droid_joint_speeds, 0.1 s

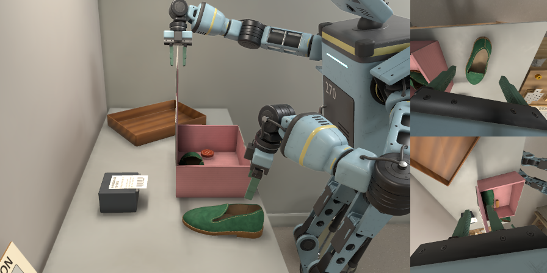R joints 103 29 -60 35 89 -106 -80, 618 -321 342, 0 40 -92, -100 1 1, 36. L joints 66 60 -59 124 67 -89 43, 410 272 161, 21 -6 -97, 25 97 -1, 98. Torso joints 501. Base. Camera 606 1121 713, -7 -90 -43, -100 6 4

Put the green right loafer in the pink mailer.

[0.00, 0.01, 0.00, 0.03, 0.00, 0.00, 0.02, 0.67, -0.30, -0.20, -0.18, -0.43, -0.39, 0.40, -0.27, 0.10, 0.000, 0.000, 0.000, 0.00]
